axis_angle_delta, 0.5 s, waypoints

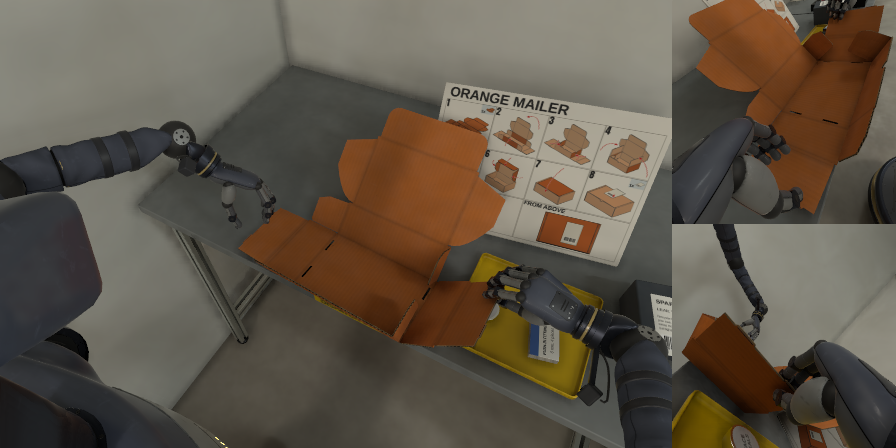R 574 -214 956, 18 76 -62, -6 64 77, 0, tips 17 45 122, 22 57 125, 3 55 124, -12 54 121, -28 54 110. L 518 293 945, -30 -25 -92, -72 69 5, 43, tips 15 -18 124, 21 -76 126, 4 -76 125, -13 -77 122, -28 -78 109. Base. Camera 111 -223 1675, 51 37 -78, 51 -86 -7

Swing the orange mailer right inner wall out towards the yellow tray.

right position: -0.3 0.0 0.0; rotation: 0.02 0.00 -1.00 3.5; thumb: 0.0 2.5 -1.4; index: -0.2 -2.1 -1.0; middle: 0.1 -0.7 -0.3; ring: 0.0 -0.2 -0.1; little: 0.0 0.0 0.0
left position: 5.9 -0.4 -1.5; rotation: 0.56 -0.16 0.81 20.8; gripper: 4.1; thumb: 0.0 -0.1 0.0; index: 0.0 0.1 0.0; middle: 0.0 0.1 0.0; ring: 0.0 0.1 0.0; little: 0.0 0.1 0.0
base: 0.0 0.0 0.0
